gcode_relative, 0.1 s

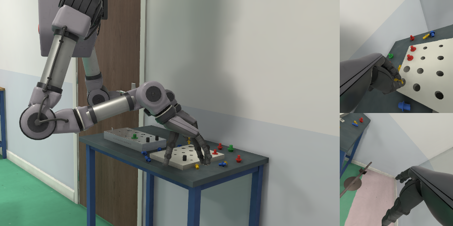R 336 -329 159, 1 -19 -98, 100 8 -1, 96, tips 15 -12 123, 26 105 124, 5 106 125, -16 106 122, -40 102 103. L 519 326 56, 6 -1 -100, -97 22 -6, 3, tips 15 -39 124, 21 -56 125, 5 -57 125, -11 -40 60, -27 -38 54. Base. Camera 64 -1371 500, 20 96 -18, 98 -20 3

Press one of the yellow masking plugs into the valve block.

T2 G91 G1 X-21.3 Y15.2 Z5.2 A0.0 B0.5 C1.8 S0.0
T2 M100 (ring) 0.0 -1.0 -1.6
T2 M100 (little) 0.0 -1.0 -1.4
